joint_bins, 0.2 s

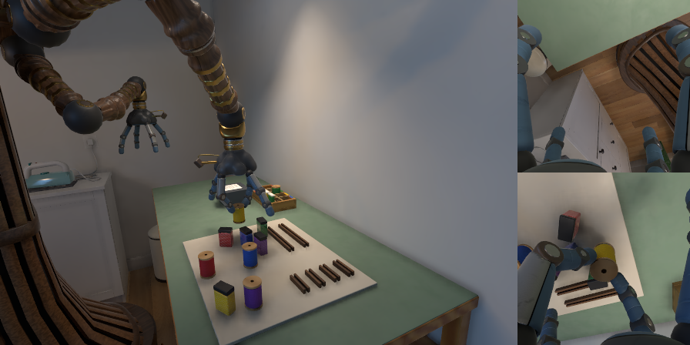R joints 85 92 -128 116 73 -55 30, 448 -530 113, 0 0 -100, 100 9 0, 34, tips 0 -27 179, 128 0 171, 0 27 179, -129 0 170. L joints -85 57 95 137 -64 -110 41, 447 139 252, 0 0 -100, 0 -100 0, 195, tips 0 110 179, 110 0 179, 0 -110 179, -110 0 179. Torso joints 456. Base. Camera -55 -1157 409, 67 70 -24, 71 -70 -5

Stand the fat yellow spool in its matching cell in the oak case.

129 135 132 133 134 127 128 25 128 128 128 125 128 130 128 128 128 131 128 130 127 127 131 127 130 130 129 255 128 128 128 128 128 128 128 128 128 128 128 128 132 128 128 128
